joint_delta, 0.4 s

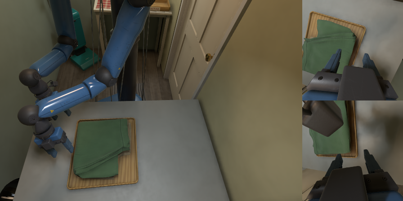R joints -20 6 100 24 -92 -14, 459 17 162, 6 45 -89, 63 -71 -32, 64. L joints -17 25 75 -24 -99 54, 588 157 166, 11 38 -92, 67 -71 -22, 64. Torso joints 785. Base. Camera 638 539 937, -53 -20 -82, -49 86 10

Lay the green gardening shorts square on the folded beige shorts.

R502466615433447522510 L507415710526431488510 B500500500
